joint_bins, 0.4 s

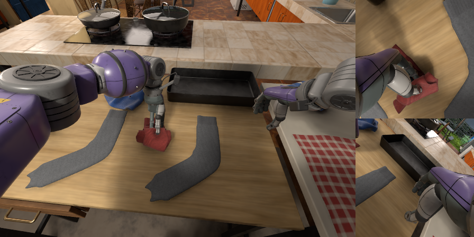R joints 120 76 -102 125 -121 55 -132, 479 -259 952, 0 0 -100, 98 19 0, 50, tips 15 15 124, 21 79 125, 4 80 125, -13 80 122. L joints 106 12 -102 48 101 -87 34, 511 71 844, -81 2 -59, -59 1 81, 11, tips 15 -32 125, 21 -57 126, 4 -58 125, -13 -52 122. Torso joints 425. Base. Head 0 49. Camera 167 0 1304, 66 0 -75, 0 -100 0

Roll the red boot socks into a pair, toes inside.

128 128 128 128 128 128 128 132 128 128 128 128 128 128 128 128 128 128 128 128 126 123 129 116 128 127 124 19 128 128 128 128 128 128 128 128 128 128 128 128 128 128 128 128 128 128
